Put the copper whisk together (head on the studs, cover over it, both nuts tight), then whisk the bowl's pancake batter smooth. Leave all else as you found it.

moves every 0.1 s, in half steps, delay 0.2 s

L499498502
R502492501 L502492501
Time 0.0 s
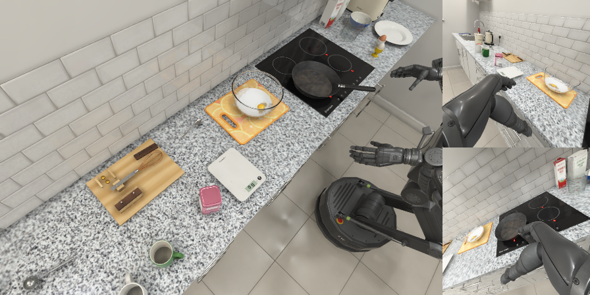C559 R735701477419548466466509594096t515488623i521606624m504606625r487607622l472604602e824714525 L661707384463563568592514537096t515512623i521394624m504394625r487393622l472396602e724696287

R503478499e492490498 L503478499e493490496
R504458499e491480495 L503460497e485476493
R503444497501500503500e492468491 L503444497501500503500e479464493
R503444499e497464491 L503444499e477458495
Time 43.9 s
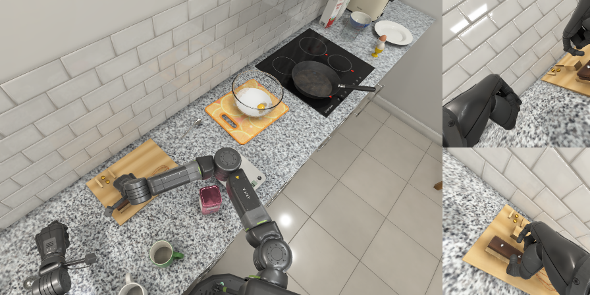C559 R430741341500600498426502567021t517522607i517571608m506544564r490542557l478541551e522699354 L387736305479587546537550422000t521456580i517453624m506456575r490460566l478462560e443712196

R460486527500460500500m500500506l500499502e491494495 Le499496502
R459496529502460501500m500499505r500500502l500500502
R460494527501460503500r500500502
R462498528501460503500m500500502
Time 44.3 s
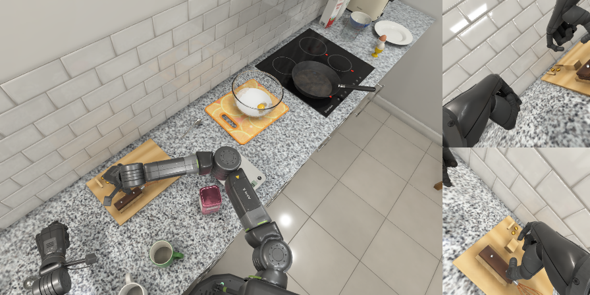C559 R422737347501600498411502546027t516518607i517576608m506543572r490540562l478540556e520698353 L387736306479587546537550422000t521456580i517453624m506456575r490460566l478462560e443711196

R462498528501460503500r500500502l501500502
R462498528502458501500r500500502
R462498528502458501500
R462498528501460503500l500500501
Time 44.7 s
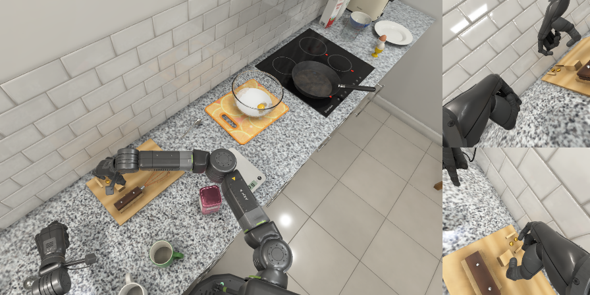C559 R414737353501600499402501521027t516518607i517576608m506543574r490540565l479540558e515699351 L387736305479587545537550422000t521456580i517453624m506456575r490460566l478462560e443711196

R462508526501462503500
R471538520501468503500
R481564513502478501500
R494554506
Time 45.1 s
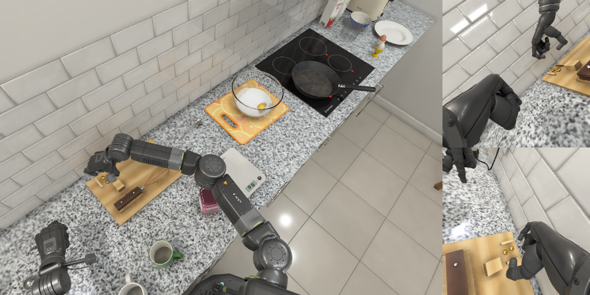C559 R407740358500600499400500496027t516518607i517576608m506543574r490540566l478540559e506701344 L387736305479587546537550422000t521456580i517453624m506456575r490460566l478462560e443711196

R500522500
hold
hold
hold
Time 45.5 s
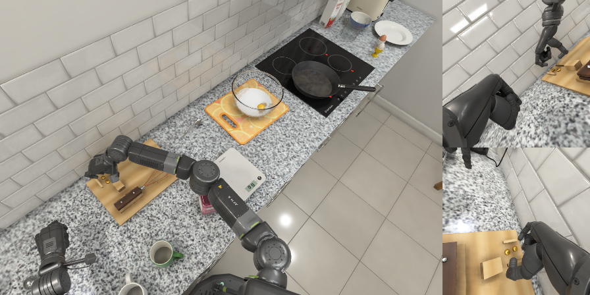C559 R406747359500600500400500491027t516518607i517577608m506543574r490540566l478540559e504705343 L387736306479587546537550422000t521456580i517453624m506456575r490460566l478462560e442711196

hold
R501498498
hold
hold
R503502497t500505500i500495500
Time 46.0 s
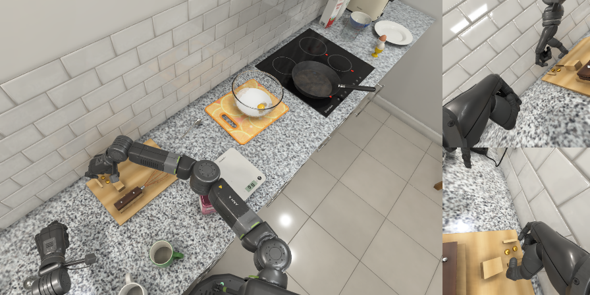C559 R406747359500600500400500491027t516518607i517577608m506543574r490540566l478540559e504705343 L387736305479587546537550422000t521456580i517453624m506456575r490460566l478462560e443711196

R503508497
R503512497i500495500
R503512497i500495500
hold
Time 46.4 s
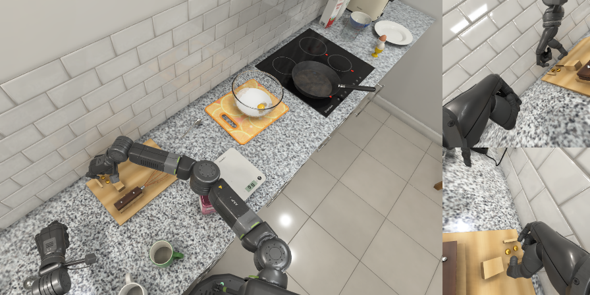C559 R406749359500600500400500491020t516522607i517572608m506543574r490540566l478540559e504706343 L387736305479587546537550422000t521456580i517453624m506456575r490460566l478462560e443711196

Rt500499500
R501496496t501502499i501496498m500500499
Rt501501500i500500499m500501500
Rt500502499i500499499m500501500
Rt500502500i500502501m500500501
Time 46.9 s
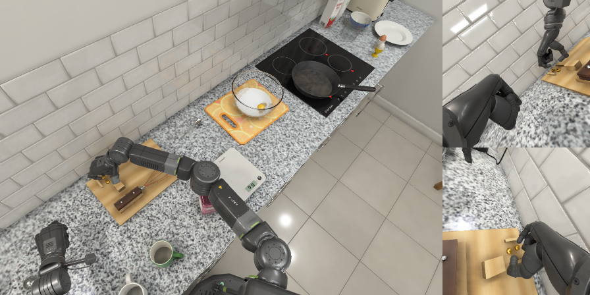C559 R406750359500600500400500491016t517524606i517566607m506543574r490540566l478540559e504706343 L387736305479587546537550422000t521456580i517453624m506456575r490460566l478462560e443711196

Ri500501501
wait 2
R503514499
R503530499
R503536499502498501500e499512497
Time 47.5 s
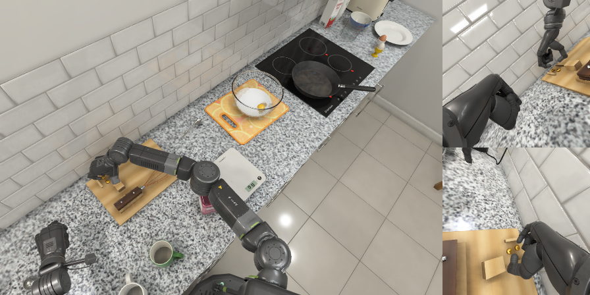C559 R406750359500600500400500491015t517526606i517568608m506544575r490540566l478540559e504707343 L387736305479587546537550422000t521456580i517453624m506456575r490460566l478462560e443711196

R503526499
R503520499
R503518499
R501508496499500502500
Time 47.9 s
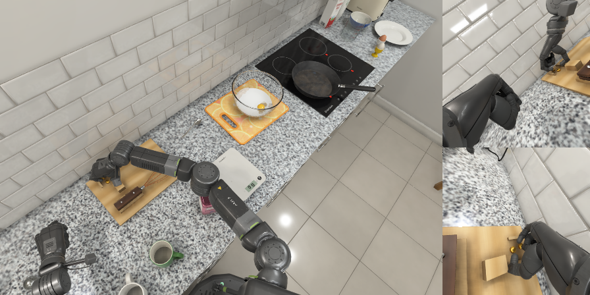C559 R406757359500600501400500490015t517526606i517568608m506544575r490540566l478540559e504709343 L387736305479587546537550422000t521456580i517453624m506456575r490460566l478462560e442711196

hold
R503502497
hold
hold
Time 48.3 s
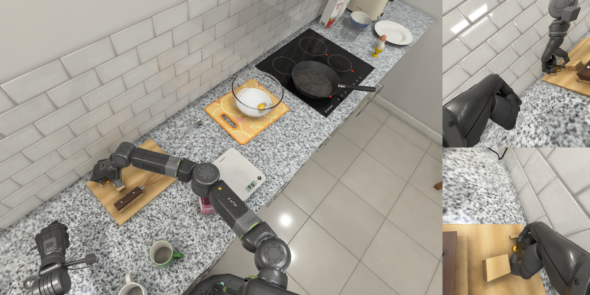C559 R406758359499600500400499491014t517526606i517568607m506544575r490540566l478540559e505710343 L387736305479587546537550422000t521456580i517453624m506456575r490460566l478462560e442711196

Rt500505500i500495500
Rt501511500i501489500
Rt500501500i500499500m500500499
Rt501502498i501497498m500500497r500500498l501500499
Rt501505497i501494497m500500497r500500497l501500497
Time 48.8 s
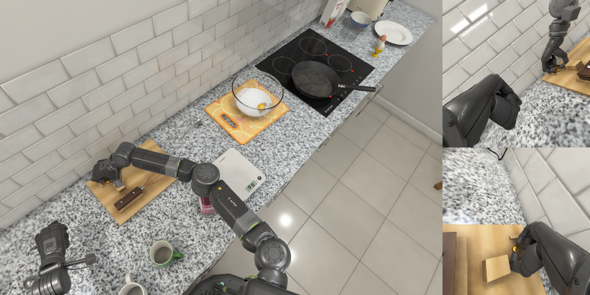C559 R405758359499600500400499490005t517533606i518562608m506544574r490540566l478540559e505710343 L387736305479587546537550422000t521456580i517453624m506456575r490460566l478462560e442711196

Rt501508497i501492497m500500497
Rt500507498m500500497r500500497l501500498
Rt500504499i501496499m500500497r500500497l500500498
R503486497t500501500i500498500m500500497l500500498
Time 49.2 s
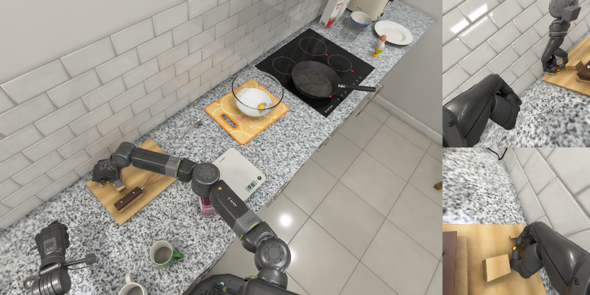C559 R406758359499600500400499491003t518534605i518560606m506544570r490540563l479540556e505710343 L387736305479587546537550422000t521456580i517453624m506456575r490460566l478462560e442711196

R503462497r500501498l500501498
R504436495500502500500t500502499i500497499l500501500
R507422490500504500500t500503499i500497499r500501500
R520434477500510500500t500503499r500501500
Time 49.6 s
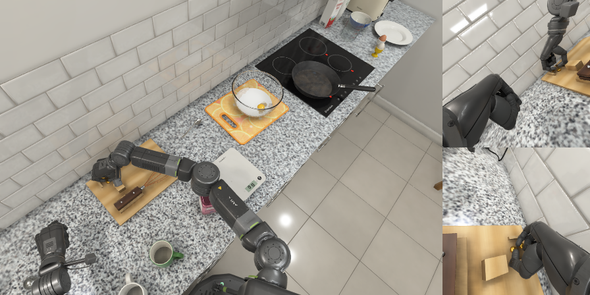C559 R406753359500600500400500491001t518535605i519558606m506544567r490541560l479541554e505707344 L387736306479587545537550422000t521456580i517453624m506456575r490460566l478462560e442711196

R524458470500514500500t500499502i500501502m500500507r500499506l500498505
R519484479t500501501i500499501m500500506r500499505l501498504
R507496490t500500502i500500502m500500505r500500504l501499504
Rt500502499i500498499m500500501l500500501
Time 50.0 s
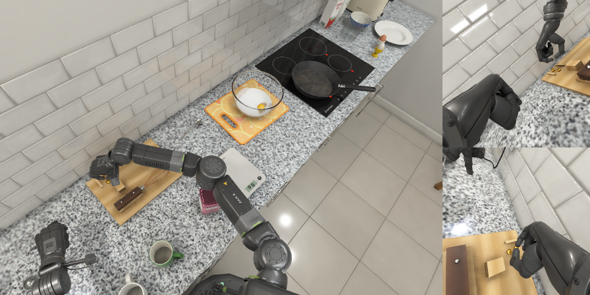C559 R409744356499600500400499498000t518537606i519557607m507543572r490540564l479539558e510703348 L387736305479586546537550422000t521456580i517453624m506456575r490460566l478462560e442711196

Rt500499501i500500501m500500501
hold
Rt500497501i500502501
R503498499500510500500t500492502i499507500
R500502500500526500500t499490500i498510499
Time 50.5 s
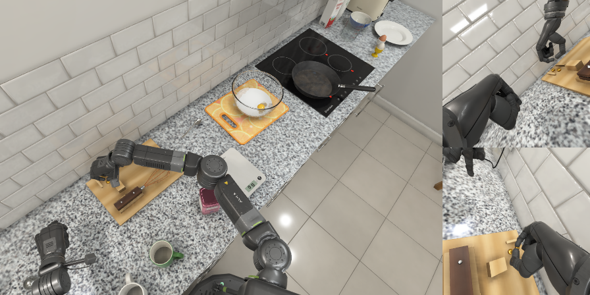C559 R409744355500600500400500498000t518537606i519557608m507543574r490540566l478539559e510704348 L387736305479587546537550422000t521456580i517453624m506456575r490460566l478462560e442711196

R498504499500536500500
R498504499500540500500
R500504500502540501500
R500504500502540501500
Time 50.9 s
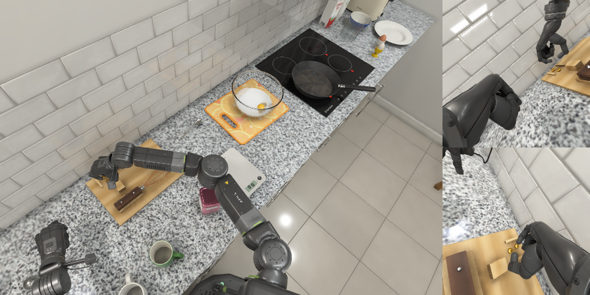C559 R409745356500600500401500515012t517527607i517567607m507543574r490540566l478539559e511703348 L387736305479587546537550422000t521456580i517453624m506456575r490460566l478462560e442711196

R500504500500540500500
R498504499500540500500
R500504500500538500500
R498506499500538500500
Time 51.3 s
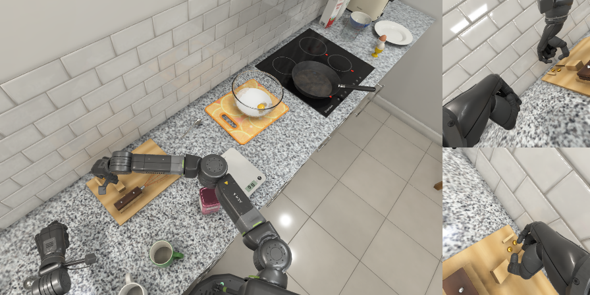C559 R408747356500600500409500540013t517527606i517567607m507543574r490540566l478539559e510703347 L387736305479587546537550422000t521456580i517453624m506456575r490460566l478462560e442711196

R498504499500540500500e478492485
R498506499500540500500
R499504502500540500500
R500504500501538498500
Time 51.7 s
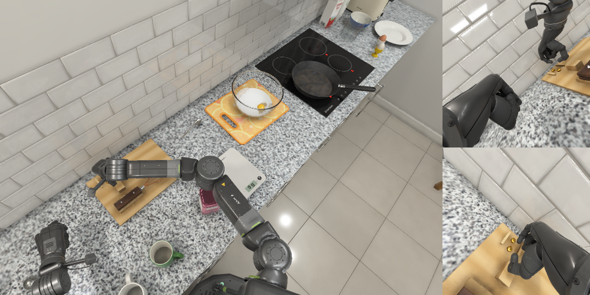C559 R408748357500600500422500563013t517527606i517567607m507543574r490540566l478539559e506702345 L387736305479587546537550422000t521456580i517453624m506456575r490460566l478462560e442711196

R500504500501540498500
R498504499502540501500
R499506502502540501500
R500506500500540500500
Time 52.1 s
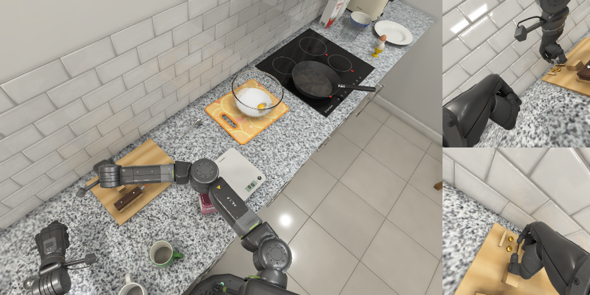C559 R407750358500600500441500581013t517527606i517567607m507543574r490540566l478539559e501702341 L387736305479587546537550422000t521456580i517453624m506456575r490460566l478462560e442711196

R500506500500538500500
R500504500500538500500
R500502500501528498500
hold
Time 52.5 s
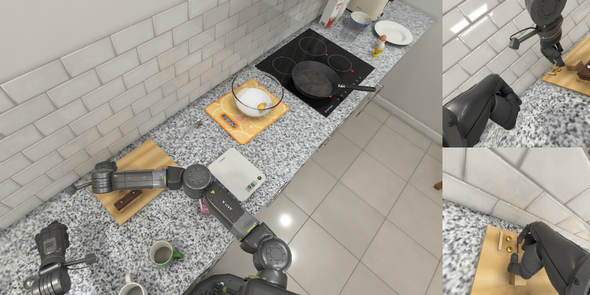C559 R407751358500600500464500593013t517527606i517567607m507543574r490540566l478539559e496702335 L387736305479587546537550422000t521456580i517453624m506456575r490460566l478462560e442711196

hold
hold
hold
hold
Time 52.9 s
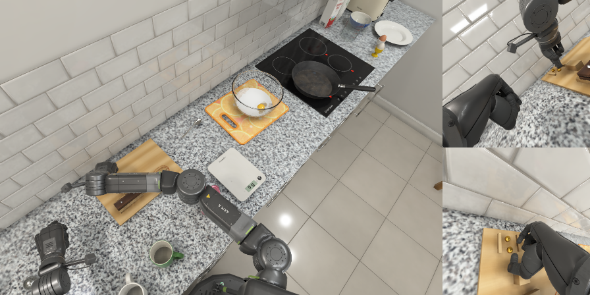C559 R407752358501600500474500596013t517527606i517567607m507543574r490540566l478539559e494702333 L387736305479587546537550422000t521456580i517453624m506456575r490460566l478462560e442711196

hold
R501512496
R501524498501498503500
R501530498e503510499
R503522499500498500500
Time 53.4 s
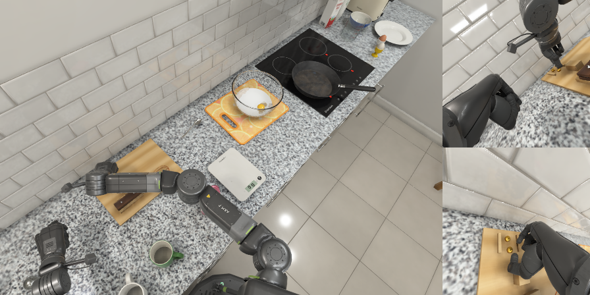C559 R407753358500600500473500596013t517527606i517567607m507543574r490540566l478539559e494704333 L387736305479587546537550422000t521456580i517453624m506456575r490460566l478462560e442711196

R501514496500498500500
R503512497500498500500
R501508498
hold
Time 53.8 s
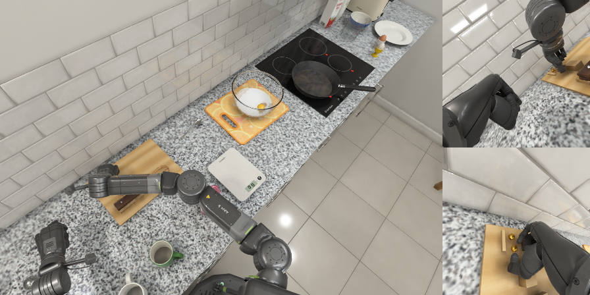C559 R407758358500600500472500596013t517527606i517567607m507543574r490540566l478539559e494705333 L387736305479587546537550422000t521456580i517453624m506456575r490460566l478462560e443711196

hold
hold
R503496497t500503500i500498500
Rt501508500i501492501
Rt500505500i500498500
